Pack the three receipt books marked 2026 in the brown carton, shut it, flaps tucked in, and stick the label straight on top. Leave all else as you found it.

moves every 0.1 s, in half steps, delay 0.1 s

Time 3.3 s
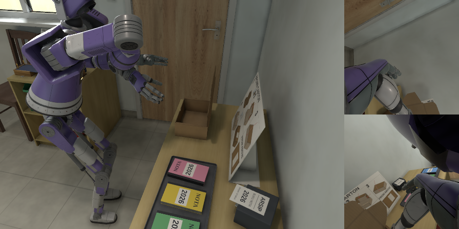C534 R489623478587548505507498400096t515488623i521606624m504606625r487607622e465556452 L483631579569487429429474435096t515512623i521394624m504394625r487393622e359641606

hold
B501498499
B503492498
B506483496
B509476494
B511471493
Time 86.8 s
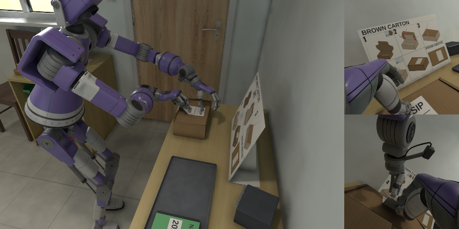C534 R519664509571568481565426482000t515539624i524549625m507550625r489543556e459634450 L546664503511589456412530538047t515484624i521422625m504421625r488421621e462620579

L500520500
Lt500502500
hold
L500518497t498503500
Lt498503501
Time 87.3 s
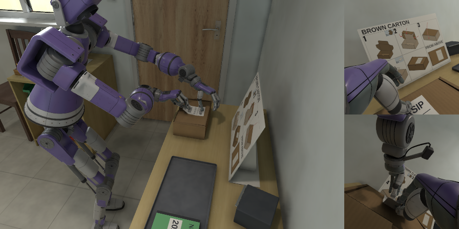C534 R519664509571568481565426482000t515538624i524549625m507550625r489543556e459634450 L546665503510589456412529538047t516483624i521422625m504421625r488421621e462620579

Rt501510497i498495498m499496498 Lt498504501
Rt500503499i499499499m500499499 Lt497504501
Rt500499500i500501500m500501500
Rt500499500i501502501m500502500 Lt497505501
Rt500499499i501505501m500502500
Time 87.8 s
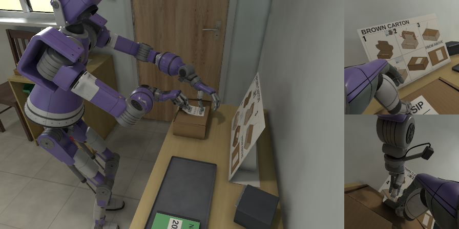C534 R519664509571568481565426482000t514536624i523548625m506550625r489543556e459634450 L546665503510589456412529538047t516483624i521422625m504421625r488421621e462620579

Rt500499499i501507502m500503500
Rt500495500i501509501m500507500r500499501
Rt500488500i500518499m500513500r500499505 Lt497506501
Rt501486501i500514500r501497506
Rt500488500i500509498r501498506
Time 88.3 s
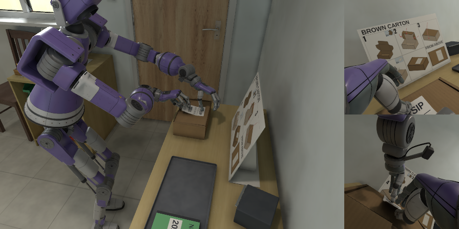C534 R519664509571568481565426482017t515529624i524561627m506561625r489542559e459634450 L546664503510589456412529538047t516484625i521422625m504421625r488421621e462620579

Rt500491500i500502499r500499505
Rm500501501 Lt497506500
Rt500492501r500500502 Lt496506500
R503502500503500512500
R504500498506500526500t500494502
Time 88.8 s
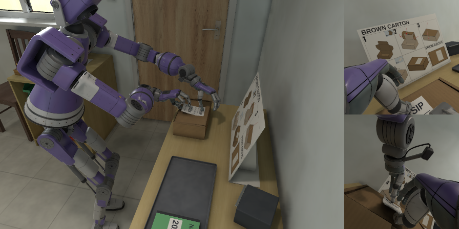C534 R519664509571568481566427482027t515523623i524566625m506566626r490540566e459634450 L546664503510589456412529538047t515484625i521422625m504421625r488421621e462620579

R504500498507500532500
R504502498508500533500 Lt497507500
R503502500508500533500t499496501
R499502502508500530500e507490493
R493502503505500523500t499497501
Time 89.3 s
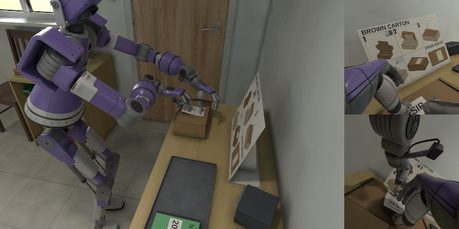C534 R518664509548587487584450477029t515522625i524566625m506566626r490540566e460632447 L546664503510589456412529538048t515484624i521422625m504421625r488421621e462620579

R488500503506500516500t499498500
R482498504503500510500
R482496504t500502500
R488498503t500505499 Lt497507500
Rt500507499
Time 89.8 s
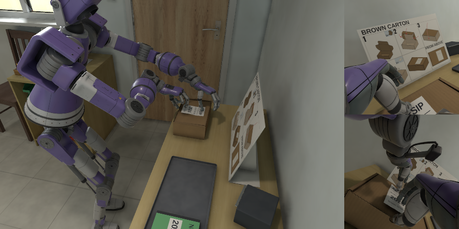C534 R513664511538592490589460476030t515521625i524566625m506566626r490540566e460632447 L546664503510589456412529538048t515484624i521422625m504421625r488421621e462619579

Rt500506499 Lt497508500
Rt500504500
hold
hold
R504500501
R504502501
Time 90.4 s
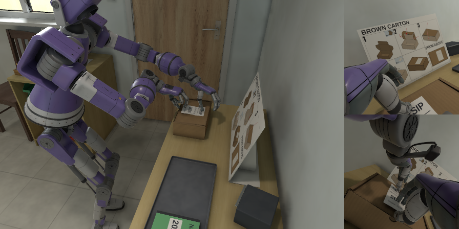C534 R513664511538592490588460476023t515528624i524566625m506566626r490540566e460632447 L546664503510589456412529538048t515485624i521422625m504421625r488421621e462620579

Lt497508501
R503502500
hold
hold
R497486480501498498500
R495474459504496498500 L497520500
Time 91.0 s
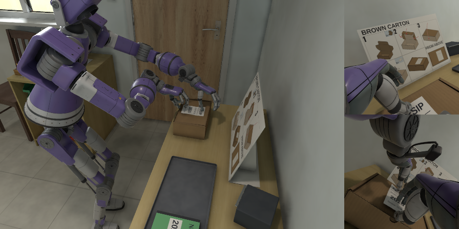C534 R513664511539592490589460476023t515528624i524566625m506566626r490540566e460632447 L546664503510589455412529538048t515484625i521422625m504421625r488421621e462619579

R504478446509488494500e498490420 Lt496508500
R515490444514478490500e490486400 L497518500
R526498443521470488500e479482384
R533504443525468486500e467478381 L497516500t497509500
R536506442525466486500
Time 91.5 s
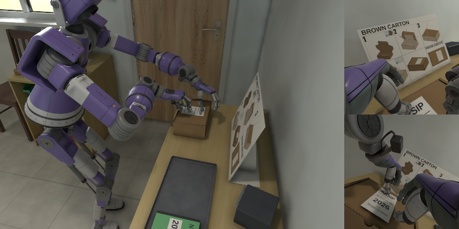C534 R517660497546588509588455486023t515528624i524566625m506566626r490540566e458629425 L546664503510589455412529538048t515484625i521422625m504421625r488421621e462620579

R534508446524466487500 L499514502
R528510454521472488500 L499514502
R520516465516480492500
R512518484508490496500 L499512502
R505522493
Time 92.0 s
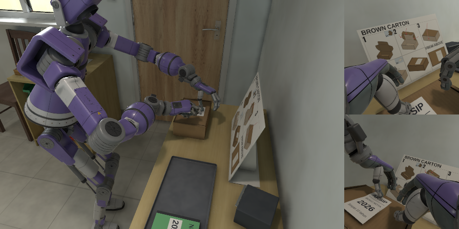C534 R524662486549579535585448499023t515528624i524566625m506566626r490540566e448624403 L546664503510589456412529538048t514485624i521422625m504421625r488421621e462620579

R502522501
R500522500500500500500 L498510503t498508500
R500514500
L499510502
Rt499496501 L499510502
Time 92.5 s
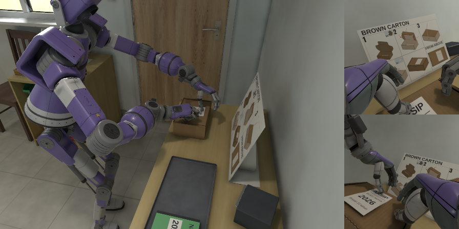C534 R524666486549579536585447499019t516531624i524566625m506566626r490540566e446626403 L546664503511589455412530538049t514485624i521422625m504421625r488421621e462620579

hold
Rt499495501 Lt499508500
Rt499494501 L496510502
L492510501t499507500
Rt498493502 L483510503
L473510503t500507500
Rt498492502 L465510504
L459510505
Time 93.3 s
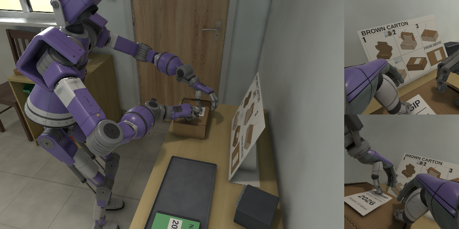C534 R524665486549579536585447499020t516531624i524566625m506566626r490540566e446626403 L543664503511589456412530538049t514485624i521422625m504421625r488421621e460621581

L457510509
Rt498491501 L453510511
L452510512
Rt498490501 L455510515
L459508513
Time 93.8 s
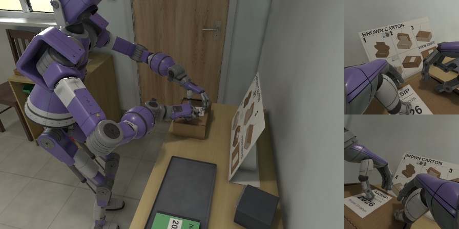C534 R524665486549579536585447499020t516530624i524566625m506566626r490540566e446626403 L532665505511589456412530538049t515485624i521422625m504422625r488421621e452624588

L463508510t499506500
Rt497490502 L471508509
Rt497489502 L478508507t499505500
L487508505
hold
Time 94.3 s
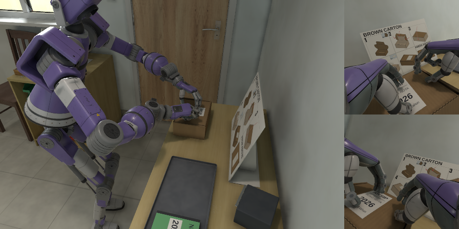C534 R524665486550579536585447499021t515530624i524566625m506566626r490540566e446626403 L523665507511589456413530538049t516486624i521422625m504421625r488421621e446625593

Rt497489502
Lt498505501
R500508500t497485501i500503500m500503499 L499502502t498509500i500497500m500497500r500496500
R500490500t497478500i500508500m500508499e508490496 L498482506t498515500i500491500m500491500r500491500
R500470500500500500500t497470499i500513500m500513500e511480491 L497456515500498497500t498522498i500486500m500486500r500486500
R493450500t499467497i500516500m500516501e508474486 L493440534500498493500t500513499i500488500m500488500r500488500
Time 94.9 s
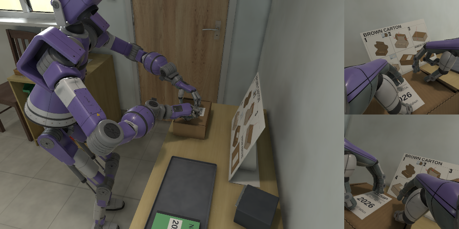C534 R524664486549579536585447499031t514524625i524569625m506569625r490540566e447625402 L523664508510589456412529538060t514492624i521418625m504418625r488417622e446624594

R484436498t501475496i500517500m500517500e506472482 L487440552500496490500t501502500
R478434497t502494500i500515500m500515500e502472480 L484446570499496487500
R475434497t502505502e502472480 L482448583500496486500t501496501
R471428496t501509502e502468480 L480446594500496483500
R466428496e501468481 L478448600500494483500
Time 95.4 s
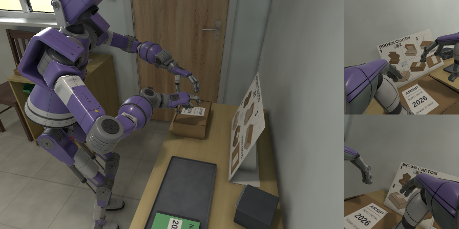C534 R520648486550579536585447499085t515494624i524593625m507593625r490540566e448618398 L520648523521587456414538535081t515502624i521406625m504406625r488405622e437615607

R462424495e501468481 L476450603500494483500
R461428497e502470484 L477454594499494484500
R475456497e501480491 L485472558500496490500
L496490519
hold
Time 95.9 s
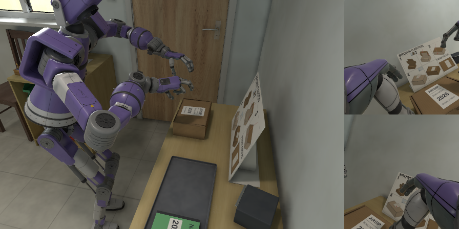C534 R511630485550579536585447499080t515499624i524594625m507594625r490540566e448610393 L515636547536583458419550531080t515500625i521406625m504406625r488405622e420597619

hold
hold
hold
R499500502
R499500502
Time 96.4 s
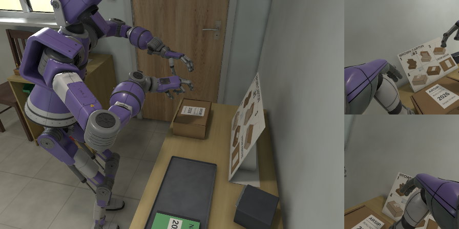C534 R511630484550579536585447499080t515499624i524594625m507594625r490540566e448610393 L515636547536583458419550531080t515500625i521406625m504406625r488405622e420597619

hold
hold
hold
hold
hold
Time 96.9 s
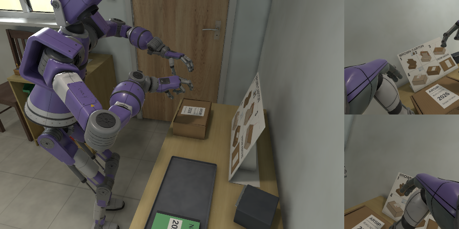C534 R511630485550579536585447499080t515499624i524594625m507594625r490540566e448610393 L515636547536583458419550531080t515500625i521406625m504406625r488405622e420597619

hold
hold
hold
hold
hold
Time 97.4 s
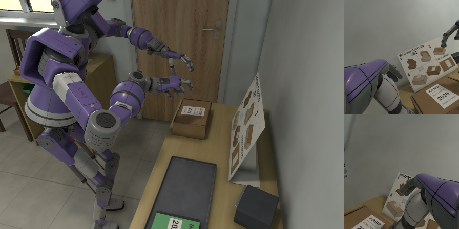C534 R511630485550579536585447499080t515499624i524594625m507594625r490540566e448610393 L515636547536583458419550531080t515500625i521406625m504406625r488405622e420597619

done
